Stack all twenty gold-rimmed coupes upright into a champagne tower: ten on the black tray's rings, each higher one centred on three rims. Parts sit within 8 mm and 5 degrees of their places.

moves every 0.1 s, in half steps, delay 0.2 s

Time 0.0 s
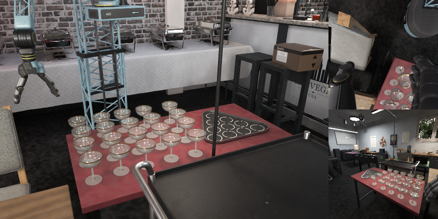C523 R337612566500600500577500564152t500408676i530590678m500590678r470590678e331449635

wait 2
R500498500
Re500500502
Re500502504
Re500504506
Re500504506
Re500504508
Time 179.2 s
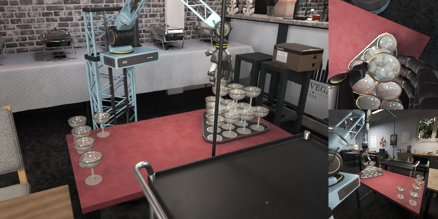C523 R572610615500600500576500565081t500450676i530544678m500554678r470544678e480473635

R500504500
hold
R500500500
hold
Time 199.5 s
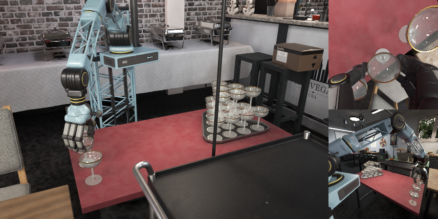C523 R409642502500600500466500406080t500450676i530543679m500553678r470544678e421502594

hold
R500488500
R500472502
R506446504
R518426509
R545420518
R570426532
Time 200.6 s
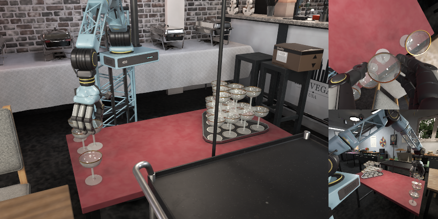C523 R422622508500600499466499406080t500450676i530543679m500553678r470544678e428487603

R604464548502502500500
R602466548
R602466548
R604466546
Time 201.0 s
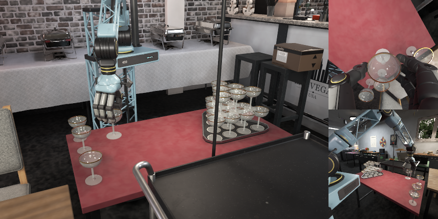C523 R442614517500600499465499406080t500450676i530543679m500553678r470544678e438477612

R604466546
R602464546
R602466548
R604464546
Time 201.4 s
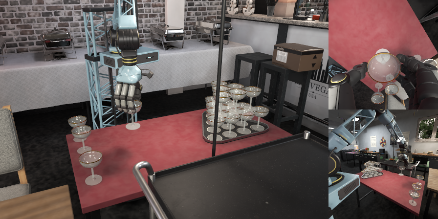C523 R463607526500600499465499406080t500450676i530543679m500553678r470544678e448471620

R604466548
R602466548
R602466548500502500500
R602466546
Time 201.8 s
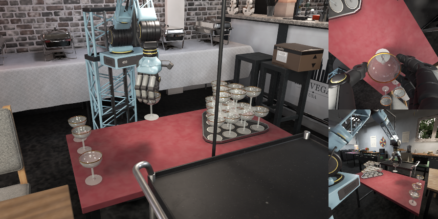C523 R484600536500600500465500406080t500450676i530543679m500553678r470544678e457466628

R602464546
R602466546
R602466546
R602466548
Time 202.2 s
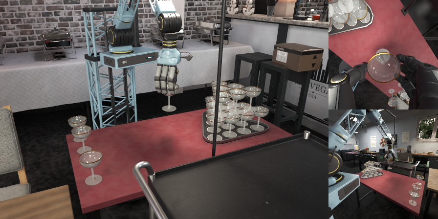C523 R504593545499600499464499407080t500450676i530543679m500553678r470544678e465463636

R602464548
R602466548e529502522
R604466546502502498500
R602466546
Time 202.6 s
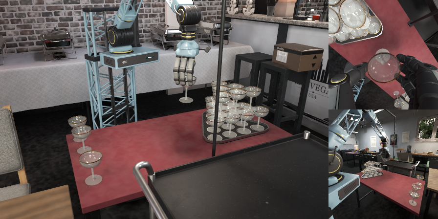C523 R525586555499600499464499407080t500450676i530543679m500553678r470544678e472462643

R602466546
R602466548
R602468548500500500500
R602466546
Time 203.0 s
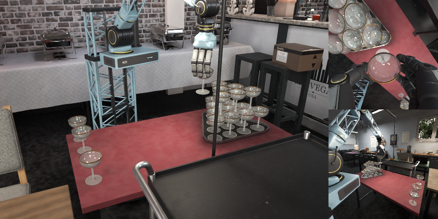C523 R546580564500600500463500407080t500450676i530543679m500553678r470544678e479464647

R604466546
R602466546
R602470548
R602476548
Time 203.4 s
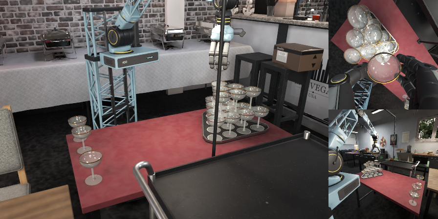C523 R567573574500600500463500407080t500450676i530543679m500553678r470544678e488467650

R598492545
R590510539
R564528530500502498500
R541540518
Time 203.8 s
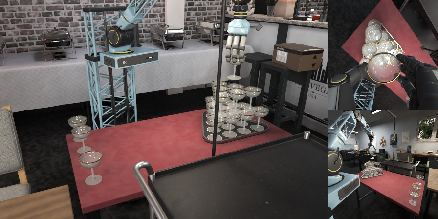C523 R587568583499600500463500407080t500450676i530543679m500553678r470544678e498474653

R518538509
R508528502
R502518500
R498512500
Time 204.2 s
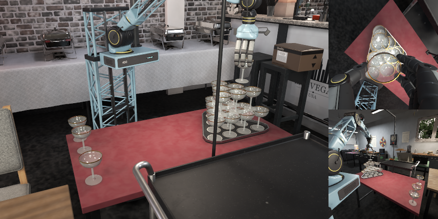C523 R597575588500600500462500407080t500450676i530543679m500553678r470544678e505480653

R498506500
hold
hold
R500502502496500500500
